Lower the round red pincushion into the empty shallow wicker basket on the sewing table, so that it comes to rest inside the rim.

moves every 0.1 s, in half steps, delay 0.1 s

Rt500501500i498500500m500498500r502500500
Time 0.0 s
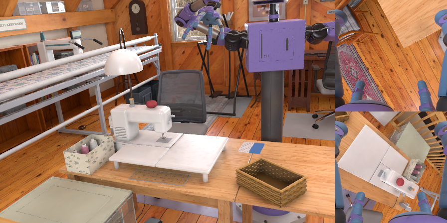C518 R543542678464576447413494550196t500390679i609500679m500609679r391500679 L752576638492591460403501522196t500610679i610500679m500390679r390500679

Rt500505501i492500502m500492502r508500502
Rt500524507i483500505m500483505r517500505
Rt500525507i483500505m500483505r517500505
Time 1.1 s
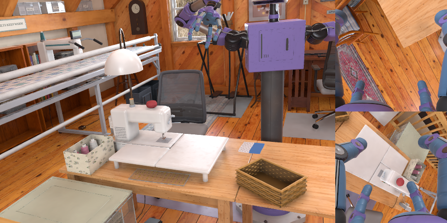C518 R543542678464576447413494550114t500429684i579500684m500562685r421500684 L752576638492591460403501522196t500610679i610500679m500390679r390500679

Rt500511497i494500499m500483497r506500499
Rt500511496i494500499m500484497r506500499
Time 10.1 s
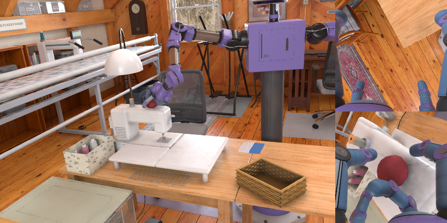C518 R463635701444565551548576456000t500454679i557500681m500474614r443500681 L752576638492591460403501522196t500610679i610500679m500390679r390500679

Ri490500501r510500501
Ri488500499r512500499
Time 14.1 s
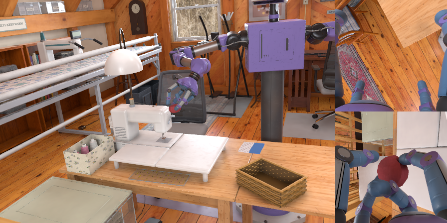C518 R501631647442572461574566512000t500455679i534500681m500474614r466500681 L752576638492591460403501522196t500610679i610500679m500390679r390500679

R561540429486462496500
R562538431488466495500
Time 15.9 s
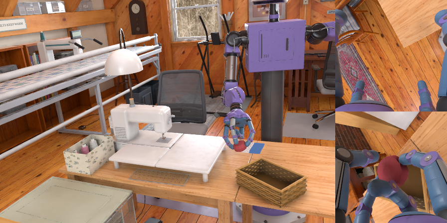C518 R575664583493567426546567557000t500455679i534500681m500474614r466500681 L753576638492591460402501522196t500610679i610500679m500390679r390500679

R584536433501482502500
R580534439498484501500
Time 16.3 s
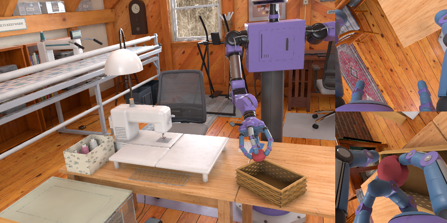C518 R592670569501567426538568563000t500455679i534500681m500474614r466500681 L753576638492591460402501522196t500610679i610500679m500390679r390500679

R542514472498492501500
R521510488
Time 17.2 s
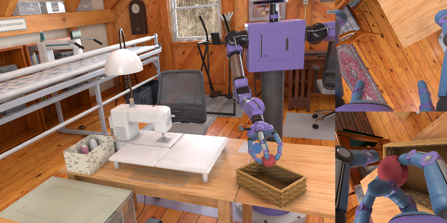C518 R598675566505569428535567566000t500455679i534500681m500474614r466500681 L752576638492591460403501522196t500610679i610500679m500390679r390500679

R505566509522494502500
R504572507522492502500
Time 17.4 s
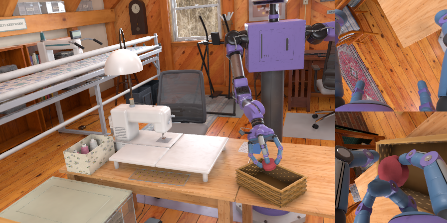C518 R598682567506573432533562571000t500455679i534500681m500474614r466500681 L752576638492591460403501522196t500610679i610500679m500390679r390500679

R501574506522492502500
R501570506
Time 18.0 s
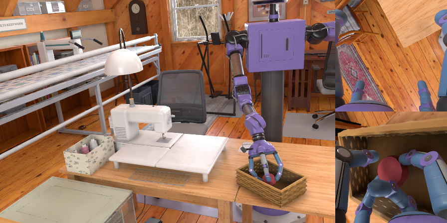C518 R599703569508581442530554579000t500455679i534500681m500474614r466500681 L752576638492591460403501522196t500610679i610500679m500390679r390500679

R498520501
R498510501
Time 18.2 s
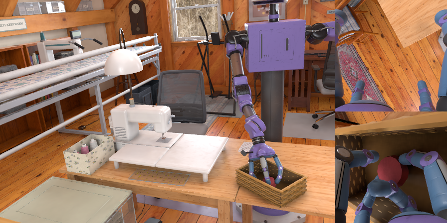C518 R599706569508581442530554579000t500455679i534500681m500474614r466500681 L752576638492591460403501522196t500610679i610500679m500390679r390500679

R500506500
hold
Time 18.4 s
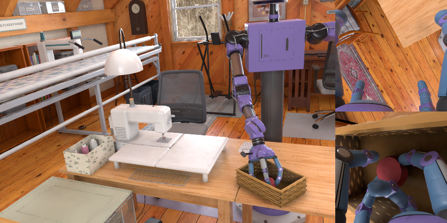C518 R599707569508581441530554579000t500455679i534500680m500474614r466500681 L752576638492591460403501522196t500610679i610500679m500390679r390500679

hold
R500500500
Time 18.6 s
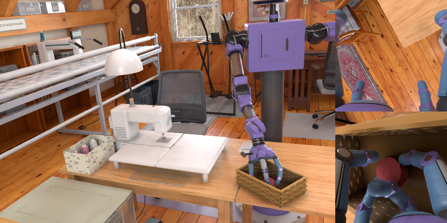C518 R599707569507581441530554579000t500455679i534500680m500474614r466500681 L752576638492591460403501522196t500610679i610500679m500390679r390500679

Ri507500499r493500499
hold
Ri507500499r493500499
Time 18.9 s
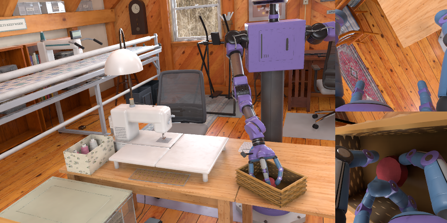C518 R599707569507581442530554579000t500455679i538499679m500474614r461500680 L752576638492591460403501522196t500610679i610500679m500390679r390500679

Ri507501499r493500499
Ri508500500r492500499
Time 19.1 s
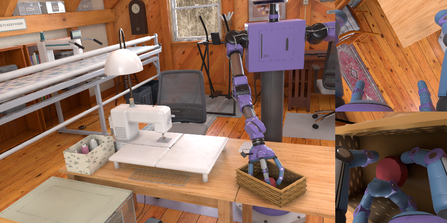C518 R599707569507581442530554579000t500455679i541500679m500474614r457500679 L752576638492591460403501522196t500610679i610500679m500390679r390500679

Ri509500500r491500500
Ri508500500r493500500
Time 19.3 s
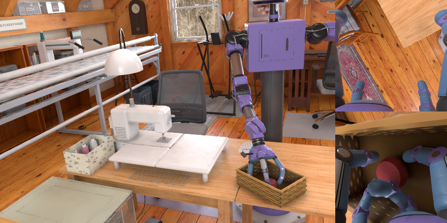C518 R599707569507581442530554579000t500455679i547500679m500474614r452500679 L752576638492591460403501522196t500610679i610500679m500390679r390500679

Ri507500500
Ri509501500
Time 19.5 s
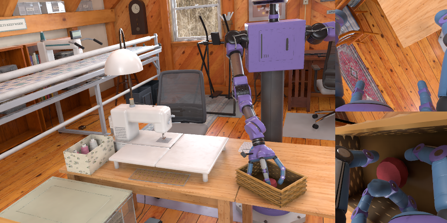C518 R599707569507581441530554579000t500455679i550500679m500474614r449500679 L752576638492591460403501522196t500610679i610500679m500390679r390500679

Ri510501500
Ri509502500
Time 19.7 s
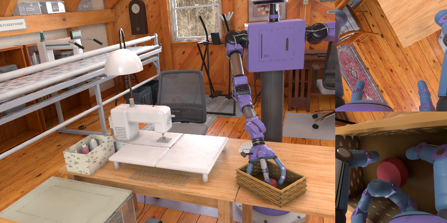C518 R599707569507581441530554579000t500455679i554500678m500474614r448500679 L752576638492591460403501522196t500610679i610500679m500390679r390500679

Ri506502501
Ri502503502
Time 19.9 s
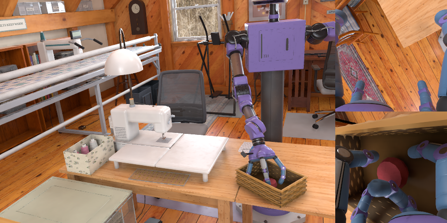C518 R599706569507581441530554579000t500455679i556500678m500474614r448500679 L753576638492591460403501522196t500610679i610500679m500390679r390500679

R498500501i497503503
R498486501i493503502
R500468500i492503501
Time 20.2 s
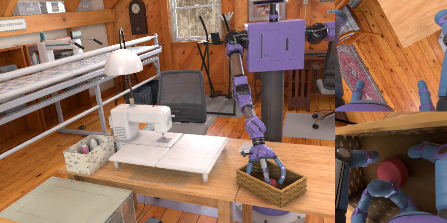C518 R599706569507581442530554579000t500455679i555501680m500474614r448500679 L752576638492591460403501522196t500610679i610500679m500390679r390500679

R498442501i494500499
R496424505i500498499
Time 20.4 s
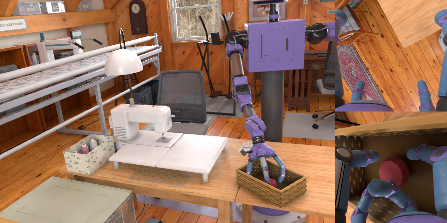C518 R599702569507581441530554579000t500455679i550503680m500474614r448500679 L752576638492591460403501522196t500610679i610500679m500390679r390500679

R491410509495500498500i503497499
R487402514487500498500
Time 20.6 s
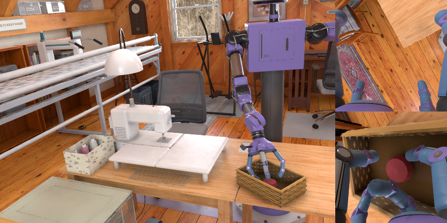C518 R599693570507580441530555578000t500455679i549501680m500474614r448500679 L752576638491591460403501522196t500610679i610500679m500390679r390500679

R480402522485500497500
R476404527483500498500
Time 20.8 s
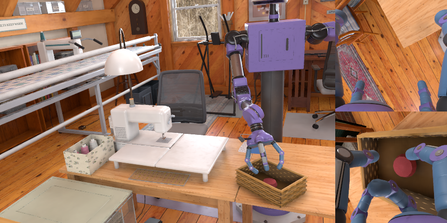C518 R597682571508577437530559575000t500455679i551500679m500474614r448500679 L752576638491591460403501522196t500610679i610500679m500390679r390500679

R474414531485500497500
R472428532486500499500
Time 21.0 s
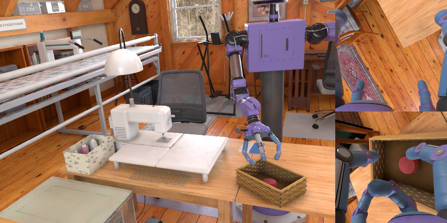C518 R594672574508573432531563571000t500455679i552500679m500474614r448500679 L752576638491591460403501522196t500610679i610500679m500390679r390500679

R474446528487500498500
R480464522492500498500
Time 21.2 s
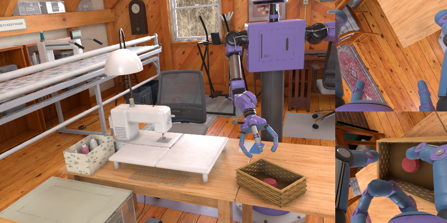C518 R591665578508569428531566568000t500455679i552500679m500474614r448500679 L752576638491591460403501522196t500610679i610500679m500390679r390500679

R488480511
hold
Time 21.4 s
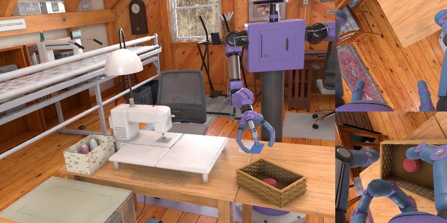C518 R590662580508568427532568566000t500455679i552500679m500474614r448500679 L752576638491591460403501522196t500610679i610500679m500390679r390500679

hold
hold
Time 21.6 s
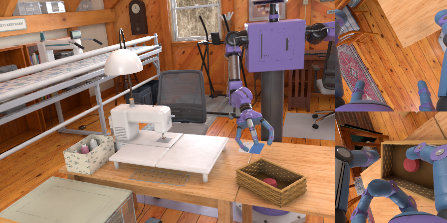C518 R590662580509568427532568566000t500455679i552500679m500474614r448500679 L752576638491591460403501522196t500610679i610500679m500390679r390500679

R498500501
hold
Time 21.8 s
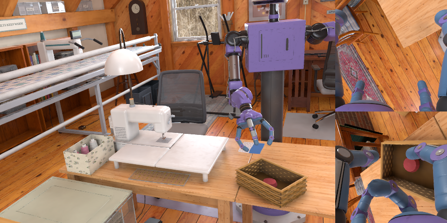C518 R590662580509568427532568566000t500455679i552500679m500474614r448500679 L752576638492591460403501522196t500610679i610500679m500390679r390500679

hold
hold
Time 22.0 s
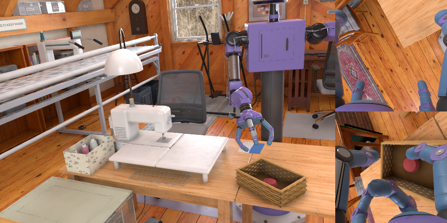C518 R589662580509568427532568566000t500455679i552500679m500474614r448500679 L752576638492591460403501522196t500610679i610500679m500390679r390500679

hold
hold
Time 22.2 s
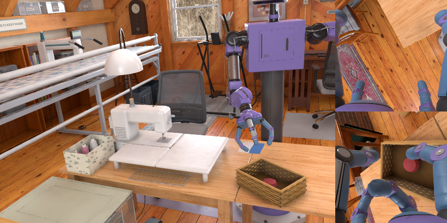C518 R589662580509568427532568566000t500455679i552500679m500474614r448500679 L752576638492591460403501522196t500610679i610500679m500390679r390500679

done
